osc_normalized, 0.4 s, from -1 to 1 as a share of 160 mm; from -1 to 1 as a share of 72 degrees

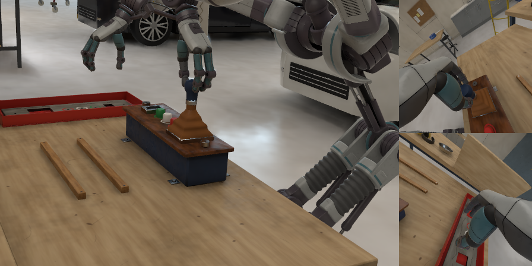R 816 -249 196, 1 0 -100, 98 19 1, 79, tips 21 8 153, 30 108 155, 5 108 155. L 657 271 255, 1 0 -100, 30 -95 0, 39, tips 21 -26 153, 30 -87 155, 5 -85 155. Base. Camera 1107 1713 606, -30 -90 -31, -95 30 6

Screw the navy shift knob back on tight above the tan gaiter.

[0.000, 0.000, 0.000, 0.000, 0.000, 0.000, -0.33, 0.000, 0.000, 0.000, 0.000, 0.000, 0.000, 0.000, 0.000, 0.000, 0.000, -0.002, -0.002, 0.001, 0.000, -0.129, 0.63, 0.001, -0.076, -0.020, 0.000, 0.049, -0.009, 0.006, 0.026, -0.006, 0.000, 0.000, 0.000]
